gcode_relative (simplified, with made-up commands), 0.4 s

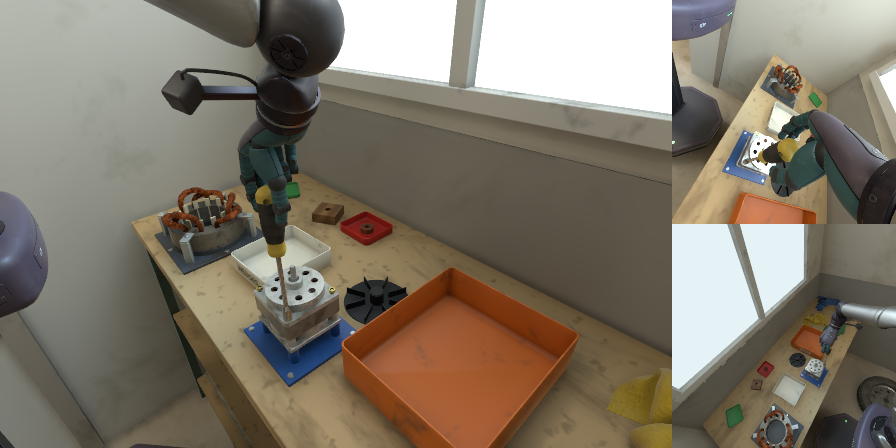R 419 -249 1126, 0 -5 -100, 12 99 -5, 44, tips 15 17 124, 24 76 126, 6 77 125, -10 41 66, -21 39 60. Base. Camera 221 -652 1360, 51 69 -51, 78 -62 -5

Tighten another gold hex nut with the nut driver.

G91 G1 X0.0 Y-0.8 Z-2.1 A1.5 B0.5 C9.2 S43.9
